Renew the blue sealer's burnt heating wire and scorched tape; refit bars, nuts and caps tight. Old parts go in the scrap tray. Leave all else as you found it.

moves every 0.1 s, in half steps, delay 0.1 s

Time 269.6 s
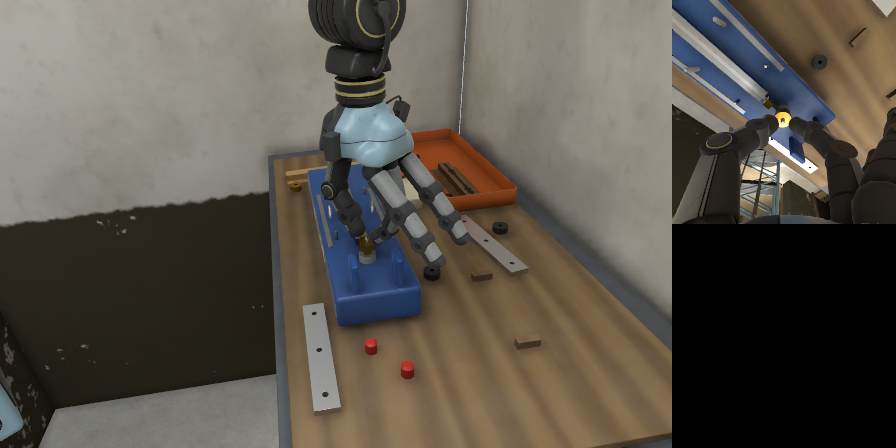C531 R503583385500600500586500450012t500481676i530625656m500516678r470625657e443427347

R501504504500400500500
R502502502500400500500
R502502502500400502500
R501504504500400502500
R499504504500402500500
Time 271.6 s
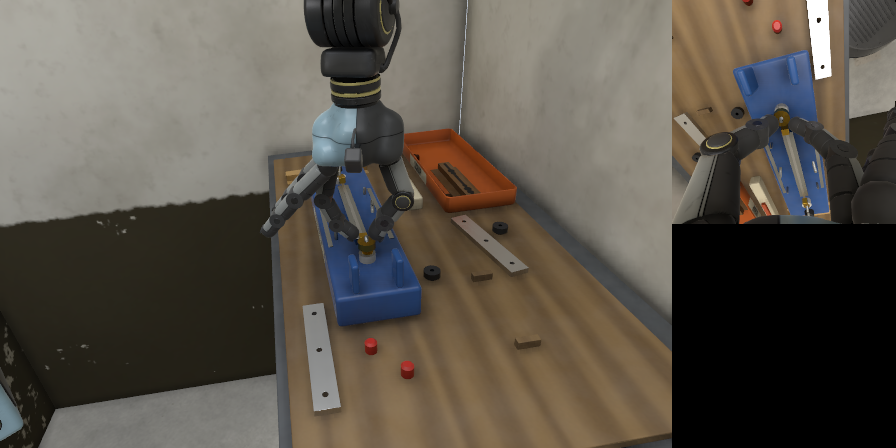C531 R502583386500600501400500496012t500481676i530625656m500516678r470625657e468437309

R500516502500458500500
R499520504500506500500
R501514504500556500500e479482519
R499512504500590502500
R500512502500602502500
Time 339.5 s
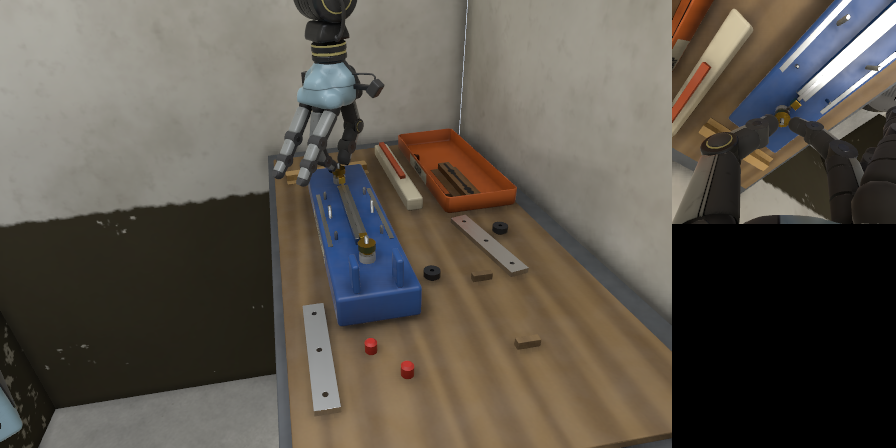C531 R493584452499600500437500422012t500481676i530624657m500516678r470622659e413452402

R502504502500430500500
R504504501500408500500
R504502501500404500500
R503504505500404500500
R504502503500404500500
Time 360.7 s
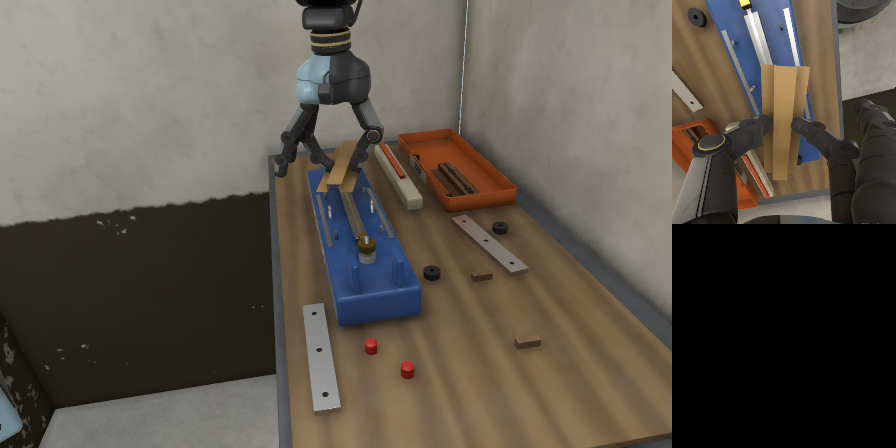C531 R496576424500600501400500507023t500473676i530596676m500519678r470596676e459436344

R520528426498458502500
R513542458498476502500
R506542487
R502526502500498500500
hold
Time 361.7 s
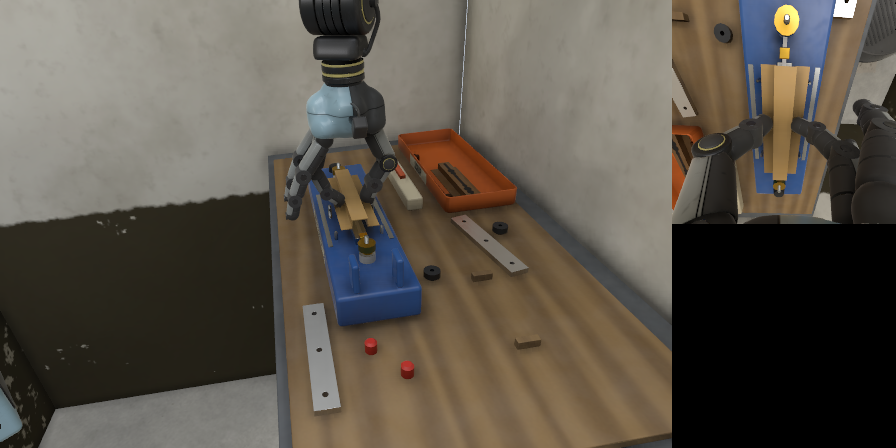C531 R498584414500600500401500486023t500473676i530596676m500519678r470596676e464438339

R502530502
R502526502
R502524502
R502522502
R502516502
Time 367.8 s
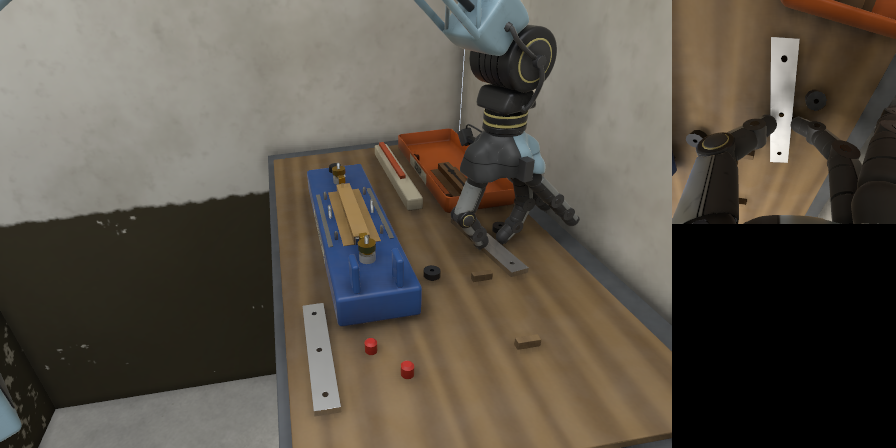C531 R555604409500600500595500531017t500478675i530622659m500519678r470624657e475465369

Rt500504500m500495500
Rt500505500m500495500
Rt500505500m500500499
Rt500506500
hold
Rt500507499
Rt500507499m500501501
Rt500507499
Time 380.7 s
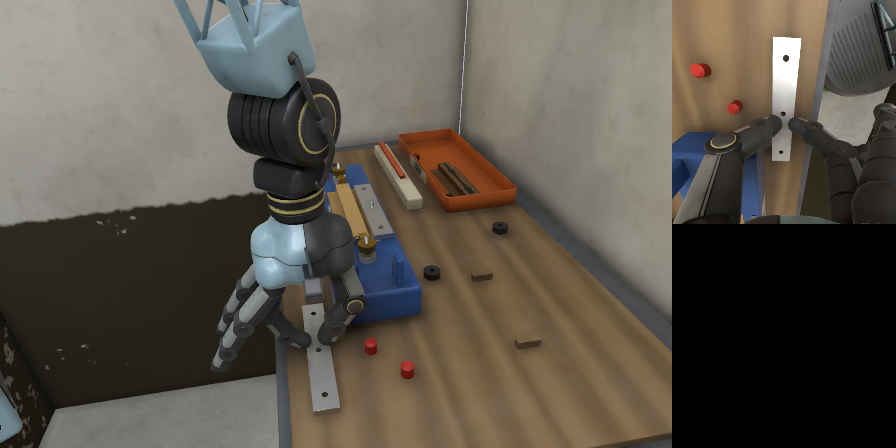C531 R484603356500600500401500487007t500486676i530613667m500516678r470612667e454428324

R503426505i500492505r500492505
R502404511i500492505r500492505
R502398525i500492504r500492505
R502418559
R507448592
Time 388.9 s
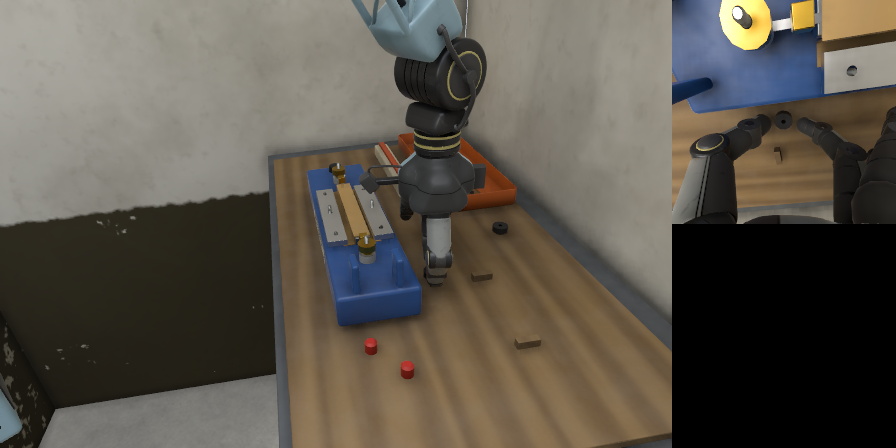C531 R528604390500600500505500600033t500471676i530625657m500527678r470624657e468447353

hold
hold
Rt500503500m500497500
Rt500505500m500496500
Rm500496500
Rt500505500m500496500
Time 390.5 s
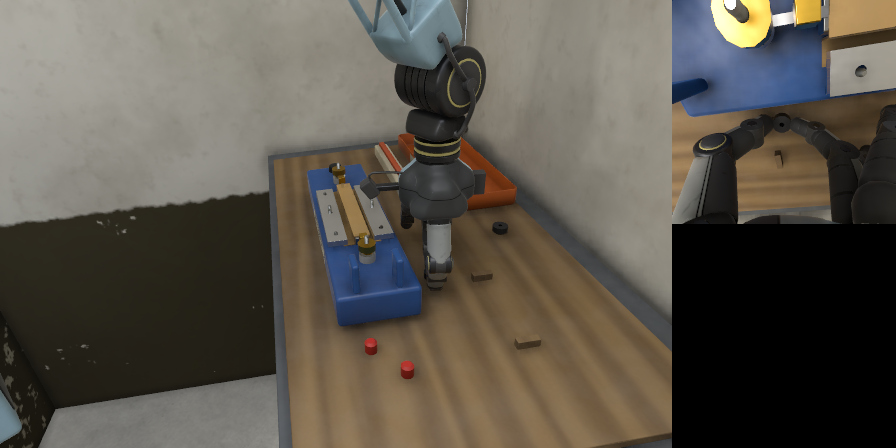C531 R528605390500600499505501600019t500475676i530618662m500518677r470613667e468447353

R500450502i500492506r500498502
R500418502i500492505r500496502
R491408519i500492505r500493504
R472416544i500493504r500493504
R454444571500500500500i500493504r500493504
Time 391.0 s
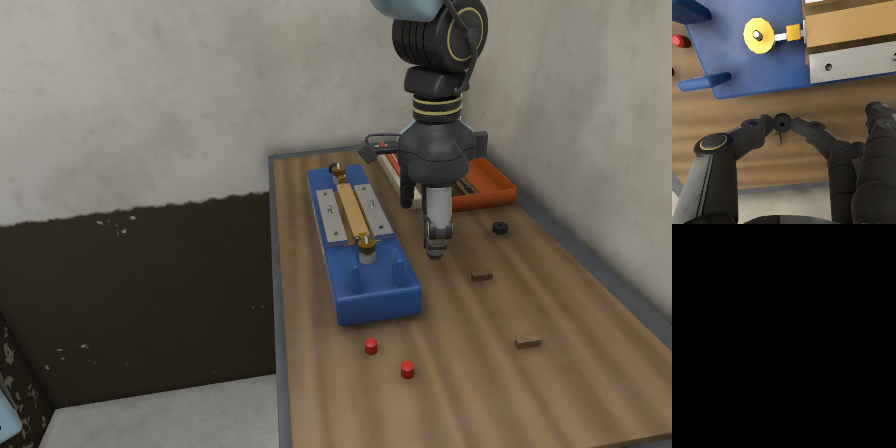C531 R526587393500600500505500600019t500475676i530606671m500518677r470605671e458437349

R440474591
R435498597i500495502r500496502
R438504595
R451510577i500496502r500498501
R469520550e480500523
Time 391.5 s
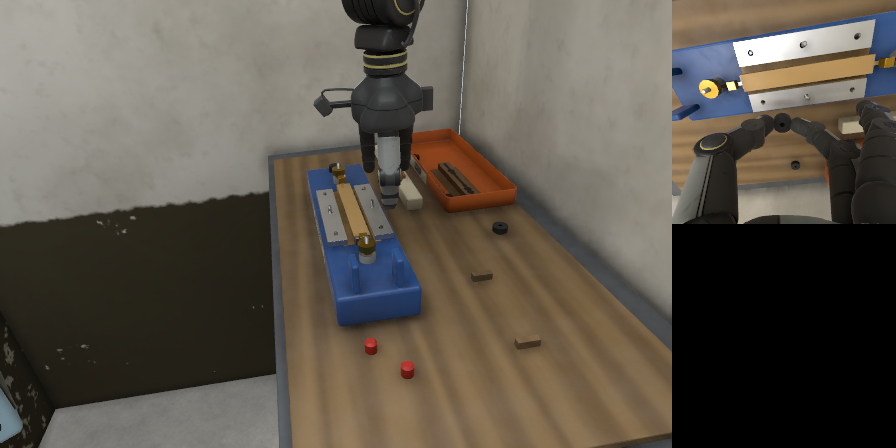C531 R510581416501600500505500600019t500475676i530598675m500518677r470599675e450436359

R486522526502498502500i500497501r500498501e488498512
R494514509e492494499
Re491490490
R502504500500500500500
hold
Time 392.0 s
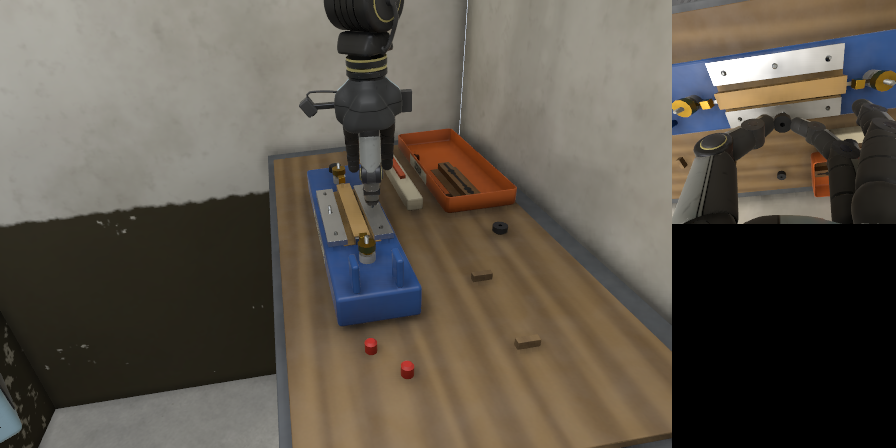C531 R507584420500600501504499600019t500476676i530595676m500518677r470597676e449437362

hold
R502506502
R502510502
R502516502
R502516502
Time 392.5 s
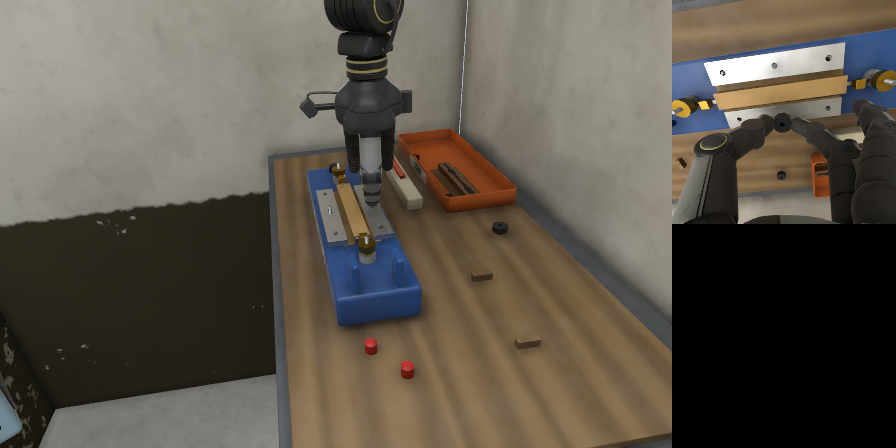C531 R507585421500600501504499600019t500476676i530595676m500518677r470597676e450438363

hold
hold
hold
R502510502
R502514502500506500500
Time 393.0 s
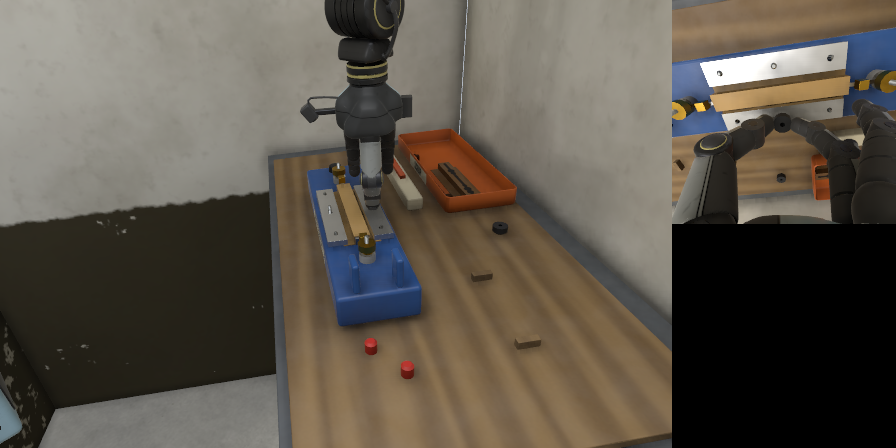C531 R507587421500600501504499600019t500476676i530595676m500518677r470597676e450439363

R502512500500540500500
R502506500500574500500
R502504502500590500500
R504504503500594500500
R504504501500594500500
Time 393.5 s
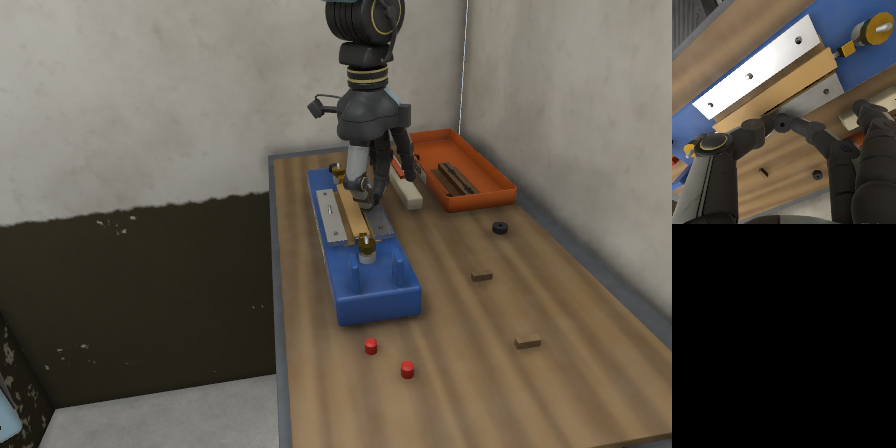C531 R508588420500600501562499579019t500476676i530595676m500518677r470597676e445439369

R502504500500594500500
R502504502500594500500
R501506504500588500500
R501506504500556500500
R503506505500522500500
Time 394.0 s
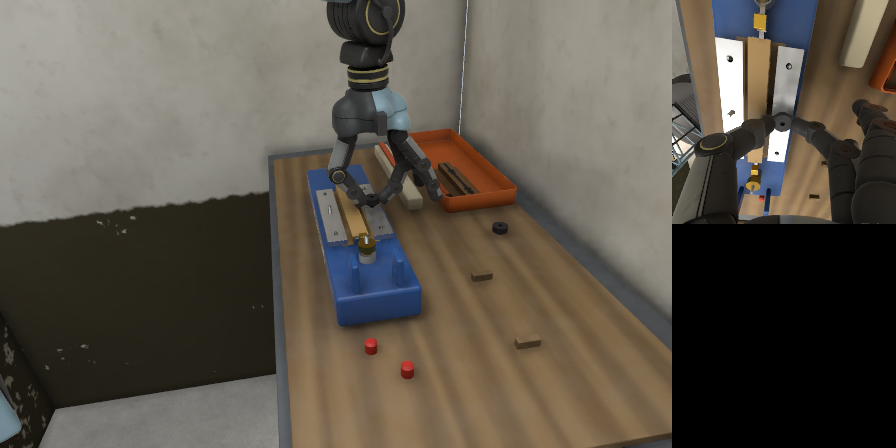C531 R508588420500600500599500515018t500476675i530595676m500518677r470597676e439440376

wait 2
Rt500506498m500490496r500499500
Rt500502500m500497499
Rt500499500m500501500r500501500
Rr500501500
Rt500499500m500501500
Rt500499500m500501500
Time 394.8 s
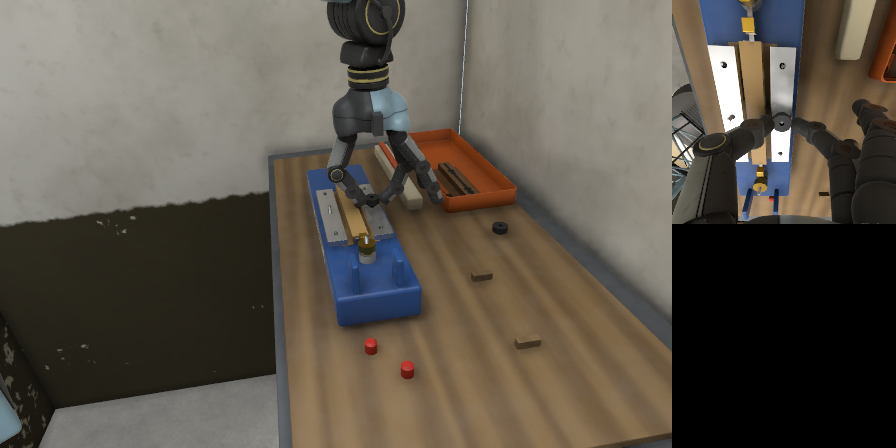C531 R508588420501600500599499513021t500475675i530595676m500520677r470597676e439440377

Rt500497500m500502500
hold
R499502504
R499488504t500497501
R499474504t500497501
R502478502i500504498m500501500r500503498
Rt500501500i500515492m500503500r500514491
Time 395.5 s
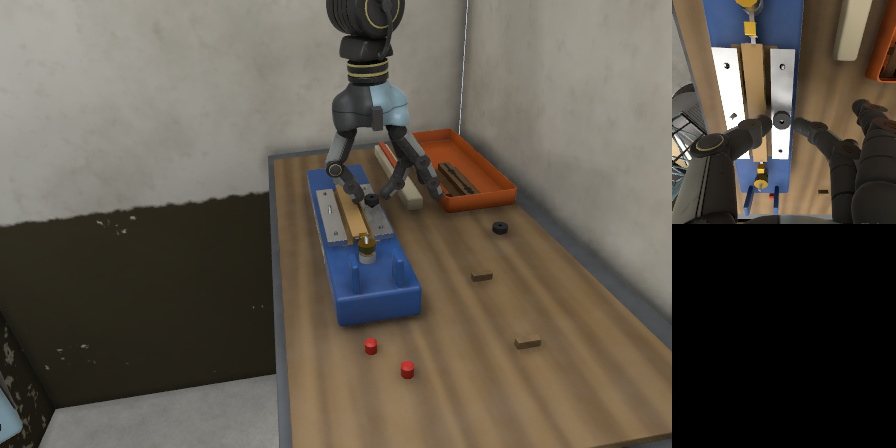C531 R508584420501600500599499513026t500472675i530595676m500521678r470597676e437438375

Ri500517491r500520487
Ri500516490m500503500r500518488
R500504502500494500500t500500501i500518487m500499501r500516488
R499504504500464500500t500503501m500496501
R499504504498430500500t500504500
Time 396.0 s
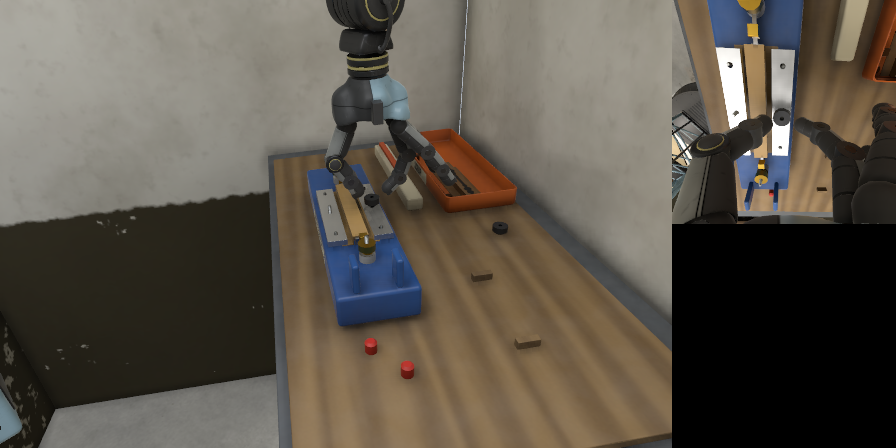C531 R508584420500600500598499517028t500473676i530621661m500524678r470622659e438438374

R502504502498414500500t500505500i500502498m500494500
R502504502500412500500t500505500
R502504502500412500500t500505500
R500504502500418500500t500501500m500497499
R499512504500450502500t500505498i500496503m500490496r500496503
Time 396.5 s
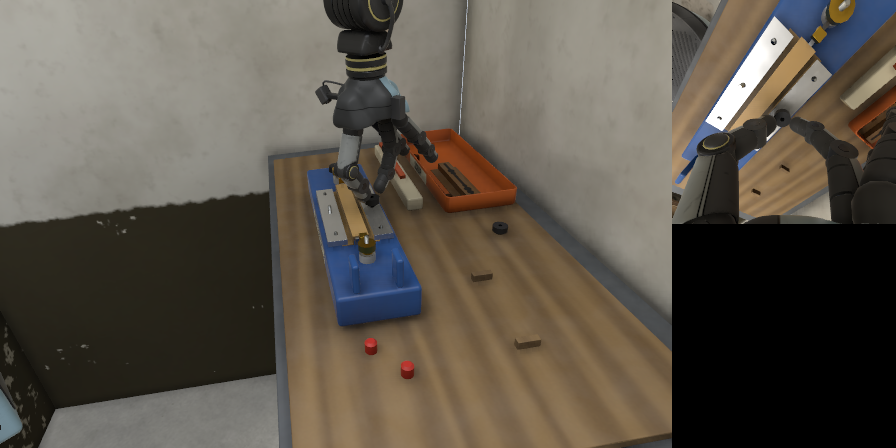C531 R507584421501600500557499582014t500479676i530625657m500517678r470625657e445437367

R502520502500490502500t500501500i500500499m500499500r500500501
R502518500500538500500t500501500i500501499m500503501r500501499
R502512498500578500500t500499501m500503502
R502512498500600500500t500503499i500499502m500497499r500498502
R502512498500604502500t500506498i500494505m500491497r500493506
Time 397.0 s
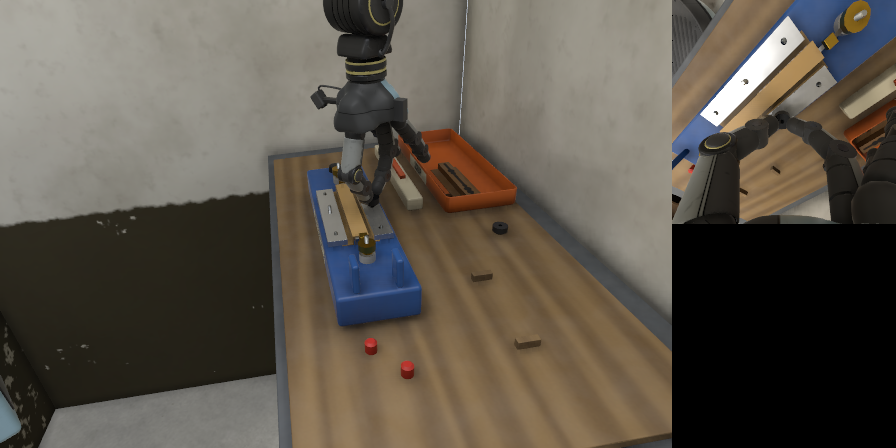C531 R507585421501600501574499568009t500481675i530625657m500513676r470624657e442438371

R502512498500604502500t500508497i500493506m500490496
R502512498500602500500i500492506r500492506
R500512498498602500500t500506498i500492506m500490497r500492506
R500512498498602500500t500504499i500492506r500492506
R498512498500602500500i500492505m500491497r500492505
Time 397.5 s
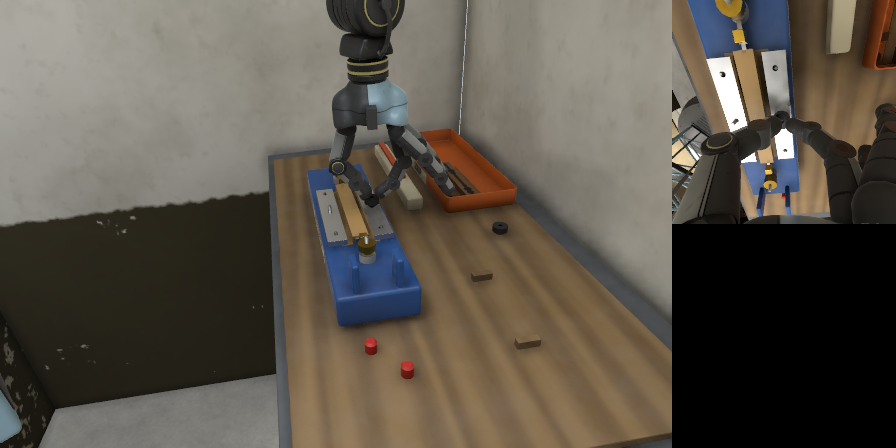C531 R508585420500600500598500481004t500485673i530614665m500512676r470613666e435440379

R498512498500602500500t500502500i500492505m500493498r500492505e456506533
R498512500500602502500t500501500i500492505m500495498r500492505
R498512502498602502500t500499500i500492505m500497499r500492505
R498512502498604500500t500498501i500494503m500499500r500496502
R498512502498604500500t500497501i500500499r500501499
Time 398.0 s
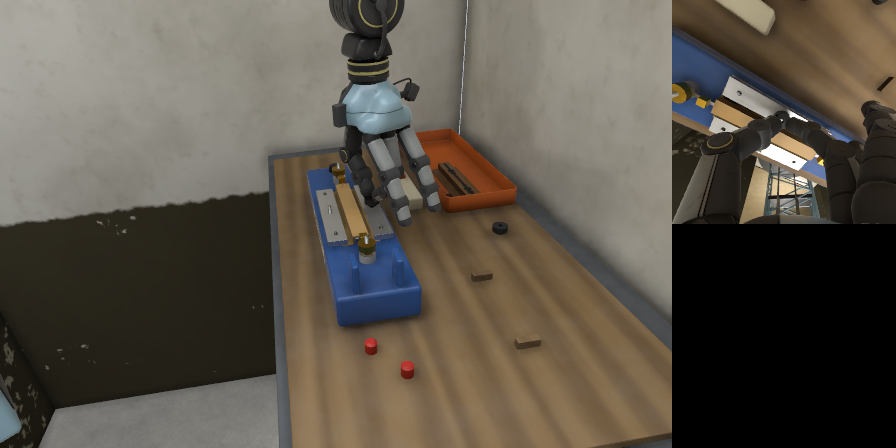C531 R508585419500600500544500410004t500485674i530602673m500512676r470601674e426444389

R498512502500602500500t500498501i500504498r500504497
R497512504500602500500i500504498m500498500r500503498
R497512504500602500500t500499501
R499512504500600500500i500498501r500499501
R499512504500598500500
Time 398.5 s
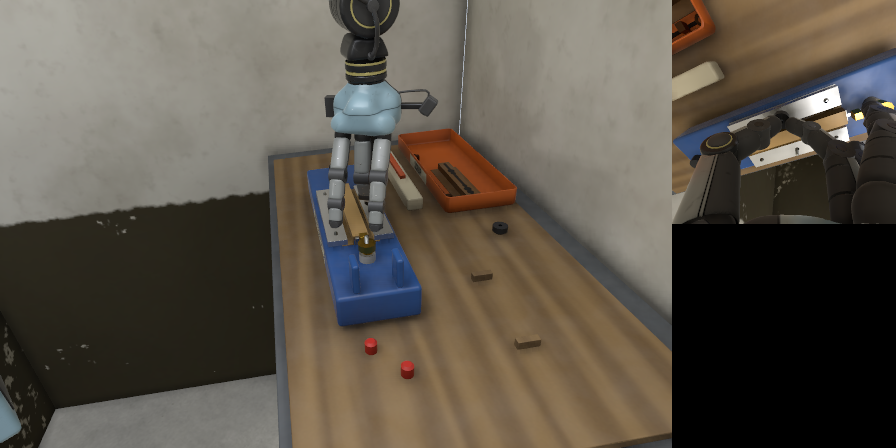C531 R507585419500600500455500411004t500485674i530604672m500512676r470604672e418450398

R501506504500570500500t500498501
R501496504498532500500i500501499m500499500r500501499
R504494503t500497501i500503498m500501500r500503498
Rt500498502i500513492m500505502r500513492
R502502502i500516489m500505502r500516489
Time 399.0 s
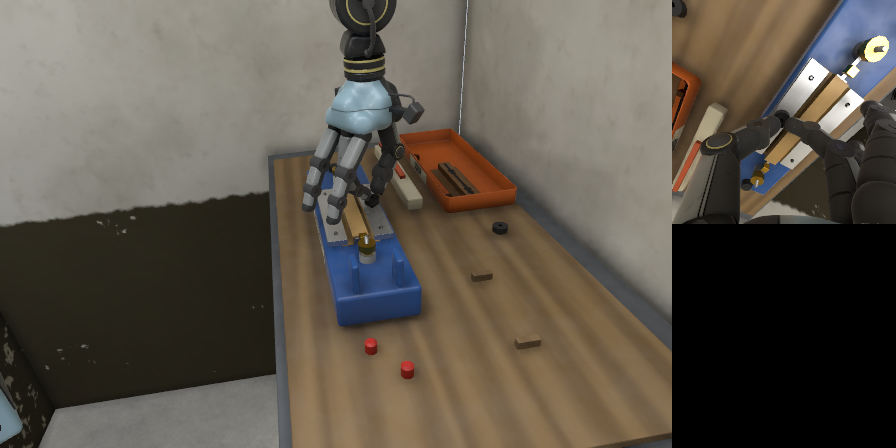C531 R506584420500600500424500435006t500483675i530605671m500512676r470605671e414452401

Rt500499501i500515489r500516489
Ri500511491r500511491
R502504502500472502500
R504504501500434502500e511472471
R504502501500410500500
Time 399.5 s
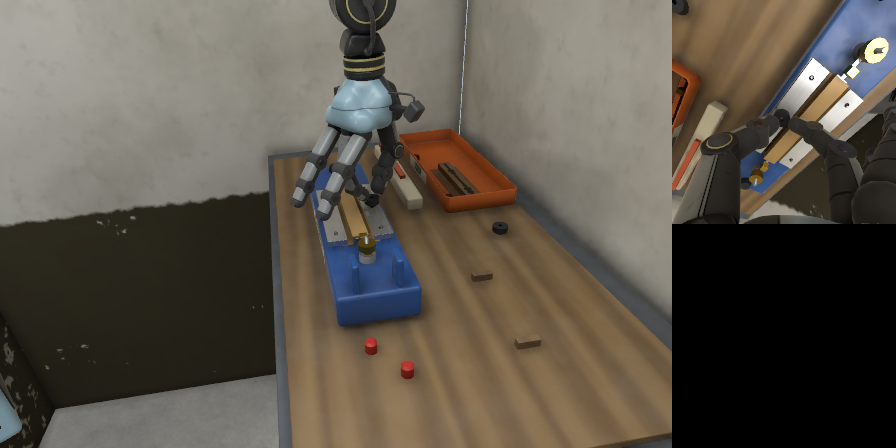C531 R506584420499600499434499425011t500481676i530624657m500516678r470624657e416451399

R502502502500402500500
R504502503500402500500
R506504501500404500500
R504504501500404500500
R502502502500402500500
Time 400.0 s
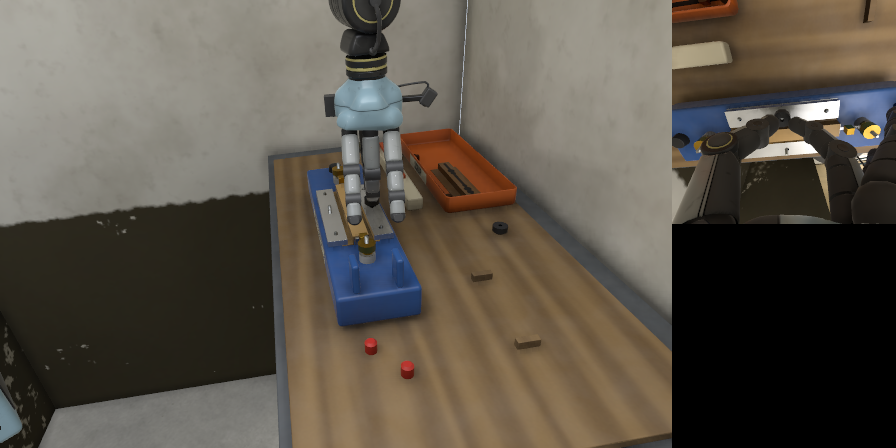C531 R507584420500600500517500401011t500481676i530624657m500516678r470625657e424444390

R504502503500402500500
R504504503500400500500
R503504505500400502500
R501502504498400502500
R502502502500400500500
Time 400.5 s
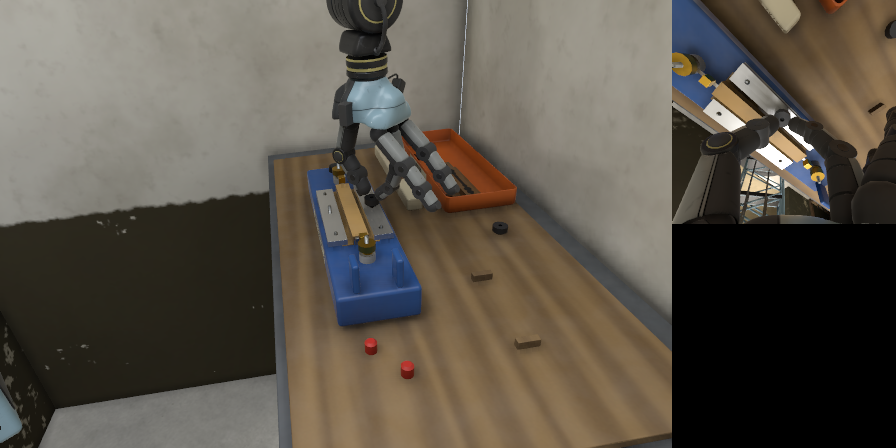C531 R508584420500600500589500454011t500481676i530624657m500516678r470625657e433440380

R502504502500400500500
R502504502500400500500
R501504504500398500500e518484462
R501504504500398500500
R499504504500400500500
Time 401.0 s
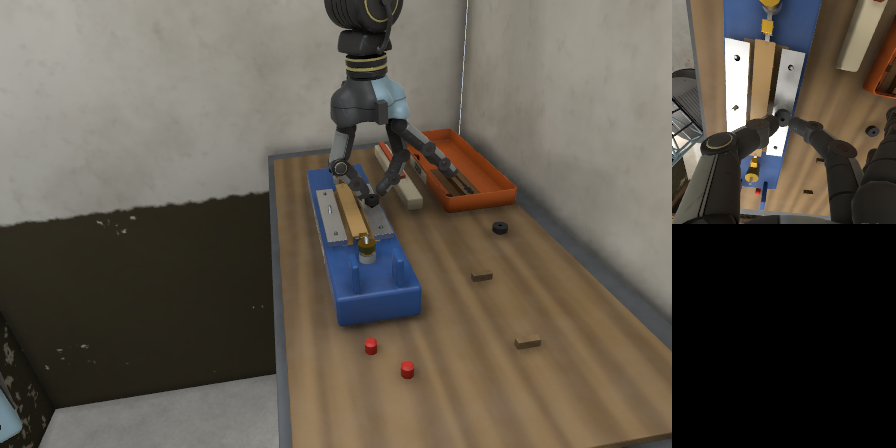C531 R507584420501600500589499545011t500481676i530624657m500516678r470625657e440438372

R500504502500400502500
R500502502500400502500
R502502502500402500500
R499510504500430500500
R500518502500470500500
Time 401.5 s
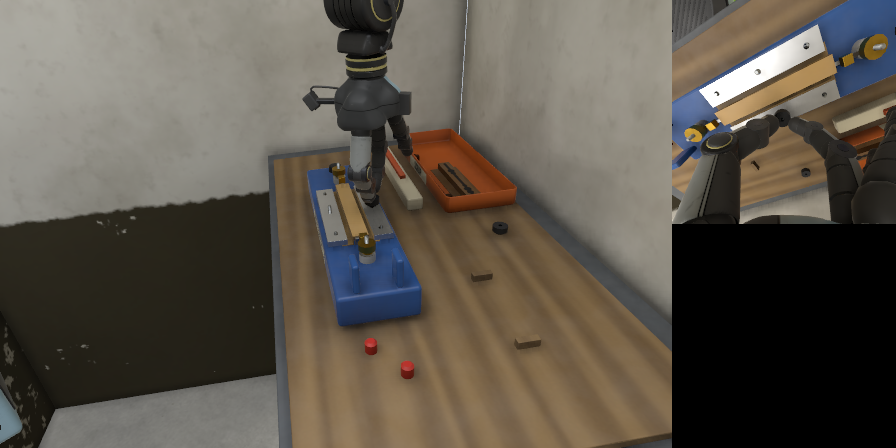C531 R507584421501600501520499598011t500481676i530624657m500516678r470625657e448437364

R502520502500524500500
R504512501500570500500
R504512503500596502500
R504512503500604500500
R502510500500606500500t500499501
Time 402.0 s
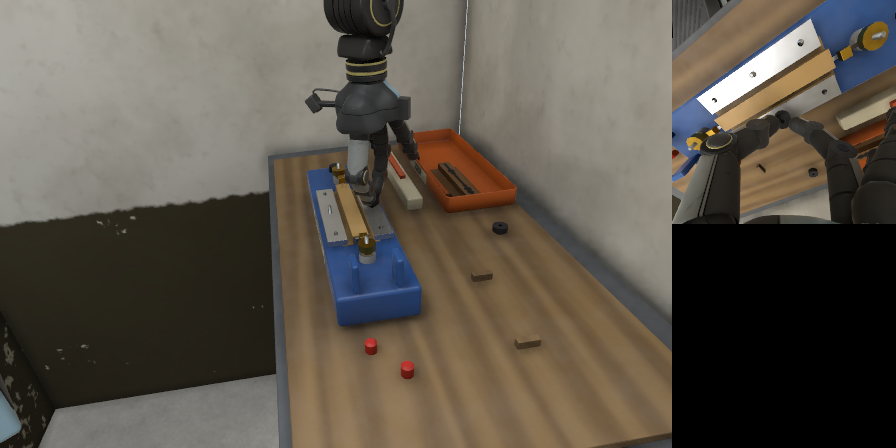C531 R507585421500600500559500580011t500482675i530624657m500516678r470625657e444438370

R502510500500604500500
R502512500500604500500m500500499
R502510500500604498500t500498501
R502510500500604498500
R502510500500604500500e456504533
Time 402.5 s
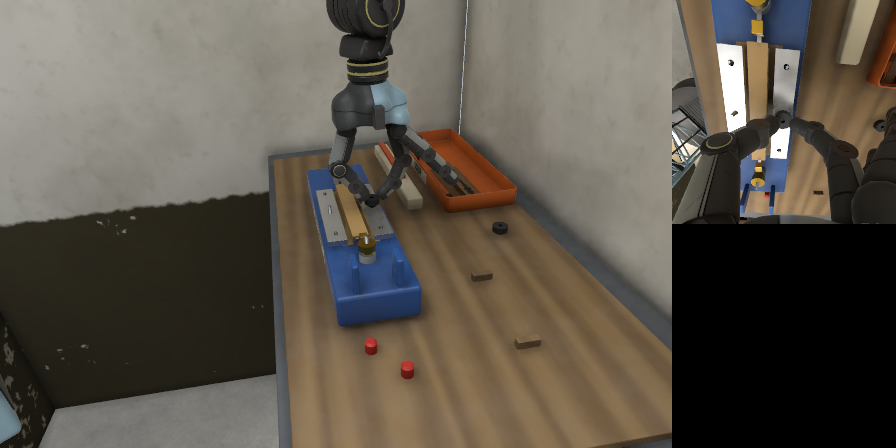C531 R507585420500600500600500499012t500482675i530624657m500517678r470625657e436440378

R502510500500604500500m500499500
R502510502500604498500
R502510500500604498500
R500510500500604500500
R500510502498602500500t500498502
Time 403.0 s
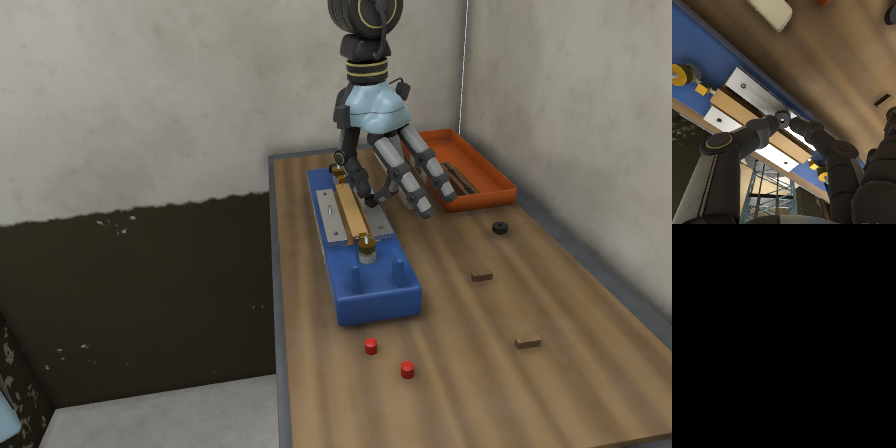C531 R507585420500600500559500419012t500482675i530624657m500517678r470625657e427444388

R502510502498600500500
R502510502498600500500
R502512500500600500500
R500512502500600500500
R500510502498600500500t500497501
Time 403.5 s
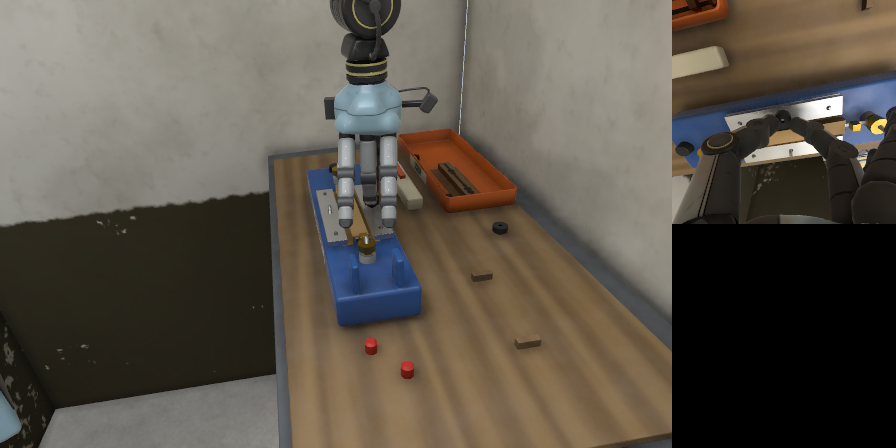C531 R507585420499600501472501404012t500482676i530624657m500517678r470625657e419449397

R500510502498598500500m500499501
R502504500498570500500
R502496500498532500500e474500508
R504494501
R502498502500502500500m500500499
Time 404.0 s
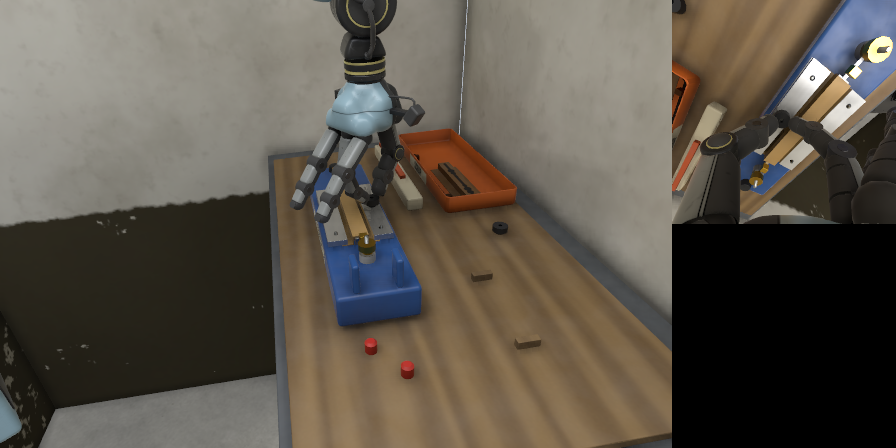C531 R506585420500600500424500435013t500480677i530624657m500516679r470625657e414453402

Rt500501499
Rt500502499
Rm500501500
R502504502500478500500 B500500500
R504504501500440500500
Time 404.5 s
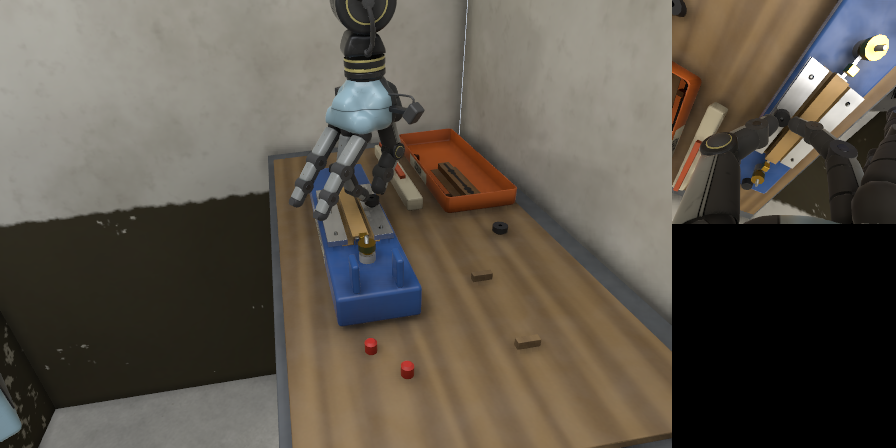C531 R506584420500600500425500434012t500481676i530624657m500516678r470625657e414453402

R504504499498414500500
R504504503498404500500
R503502505500402500500
R504502501500404500500
R504502501500404500500
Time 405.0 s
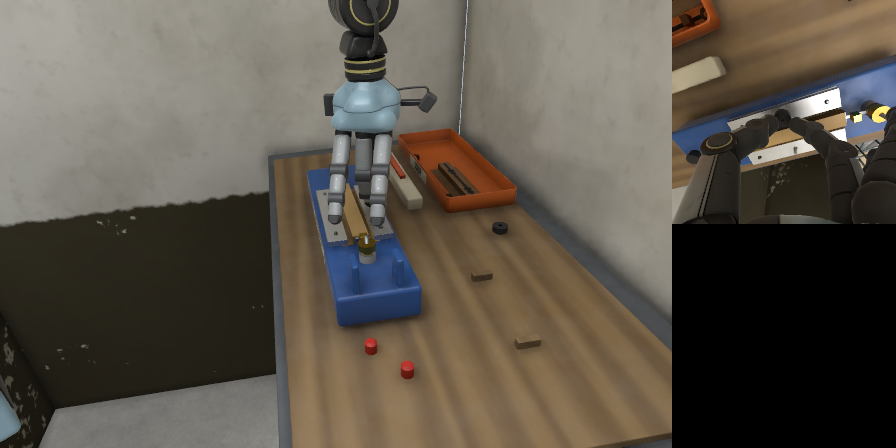C531 R507584420500600500496500400012t500481676i530624657m500516678r470625657e422446392

R502504502500404500500
R504504503500402500500
R504502503500400502500
R503502505500400502500e521476461
R501504504500400500500
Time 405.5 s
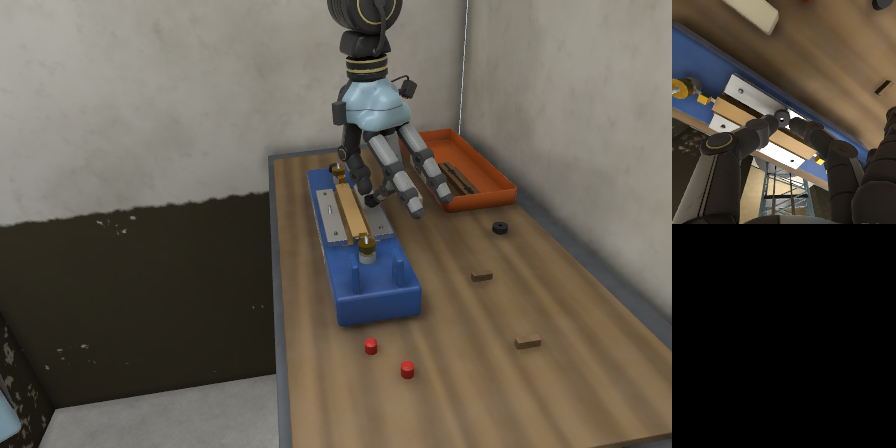C531 R508584420500600500576500436012t500481676i530624657m500516678r470625657e431441383

R501504504500400500500
R502502502500400500500
R502504502500400500500
R499502504500400500500
R501502504500400500500
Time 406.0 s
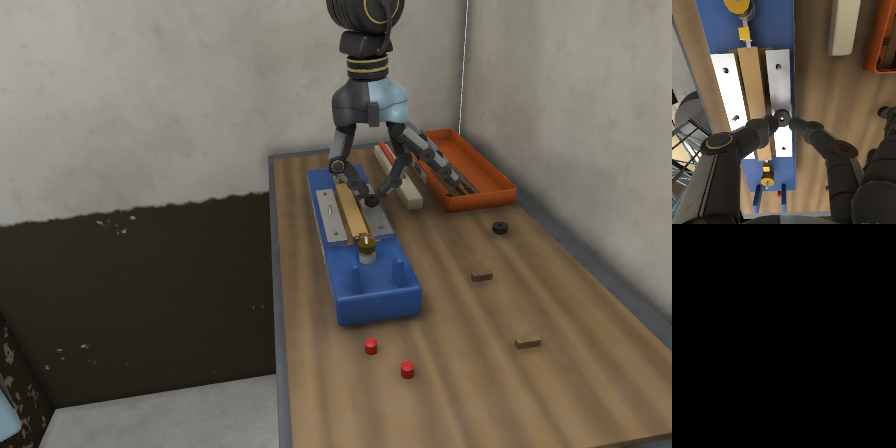C531 R507584420500600500597500523012t500481676i530624657m500516678r470625657e438438374

R501504504500400500500
R500504502500400500500
R500504502498400500500
R500504502498400502500
R499504504500400502500
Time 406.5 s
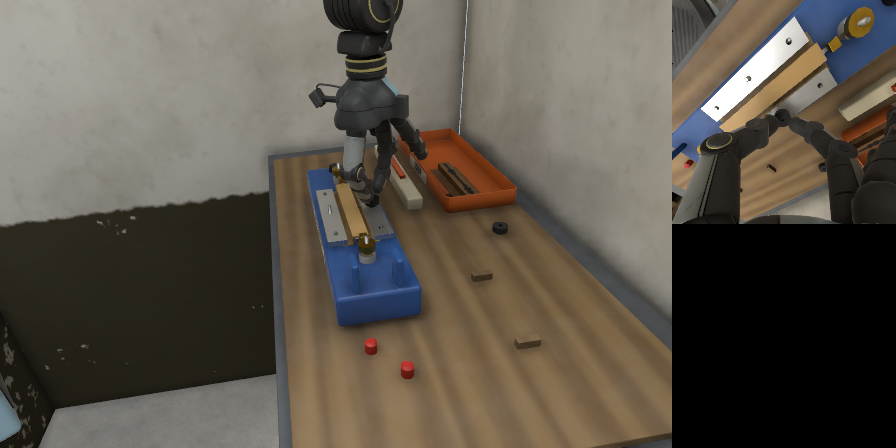C531 R507584421501600500539500592012t500481676i530624657m500516678r470625657e446437366

R500502502500400500500
R500502500500400500500
R500504502500400500500
R500504502500400502500e516494464
R500504500500400502500
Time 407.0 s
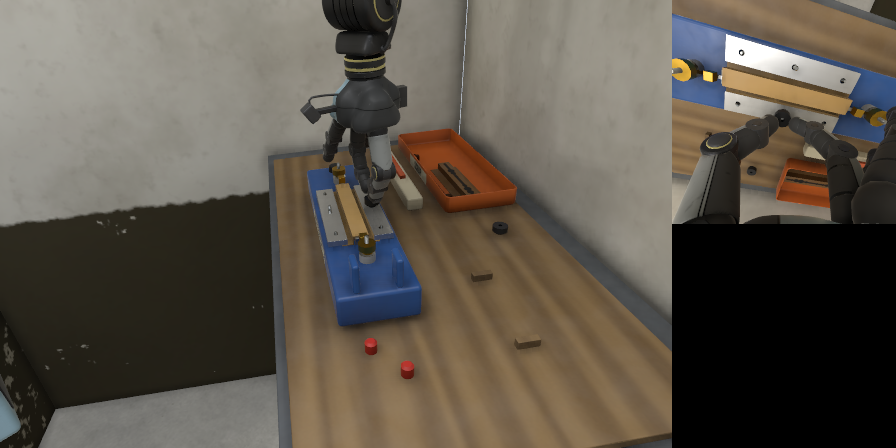C531 R507584421500600500449500586012t500481676i530624657m500516678r470625657e454438357

R500504500500400500500
R502504500500400500500
R500504500500400500500
R500504500500400500500
R500504498500400500500
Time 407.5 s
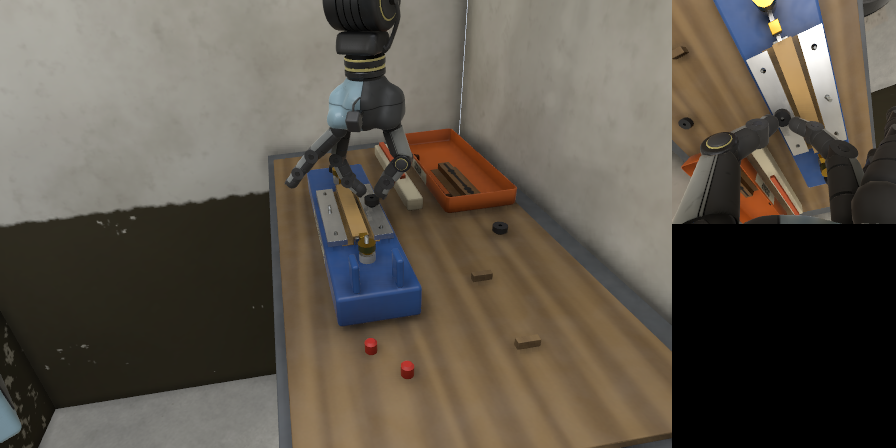C531 R506584420500600500401500511012t500481676i530624657m500516678r470625657e462440349

R502502500500400500500
R502504500500400500500
R502510500500426500500
R502518502500466500500
R499518504500518502500
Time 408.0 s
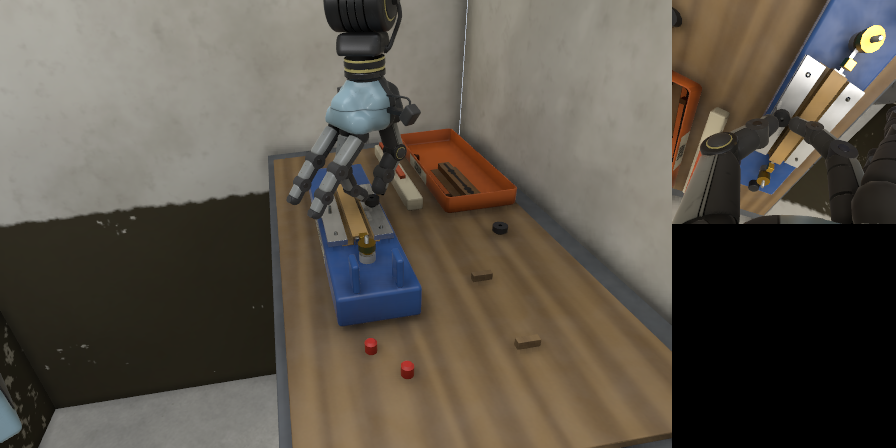C531 R507585420500600500423500436012t500481676i530624657m500516678r470625657e469443342

R499514504500566502500
R499512504500596502500
R500512502500604500500
R500512502500604500500t500499501
R500512502498604502500m500499500
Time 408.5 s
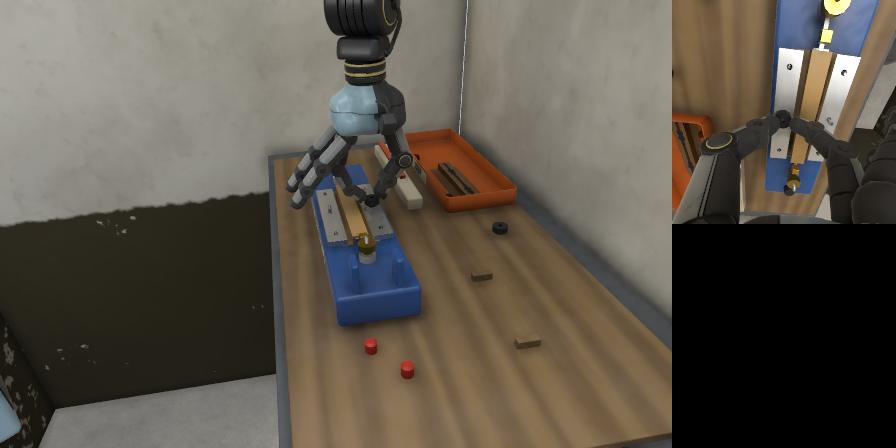C531 R507585420501600501400501497012t500482675i530624657m500517678r470625657e462440349

R502512502499604504500
R502512502500604502500
R502512502500604502500
R502512502500604502500t500498501
R502512502500604502500m500498500e456488531
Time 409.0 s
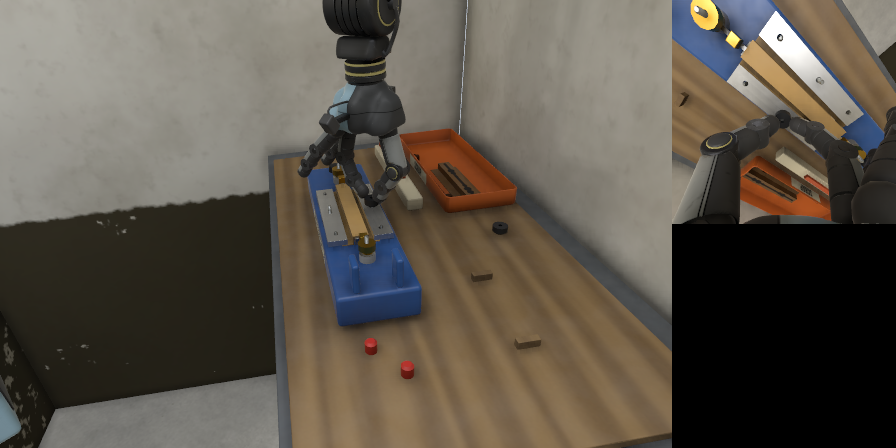C531 R507585421500600500439500579012t500482675i530624657m500517678r470625657e454438358

R500512502500604500500
R502512502500604500500t500498502
R502512500500604502500
R502512500500604502500
R502512502500602500500
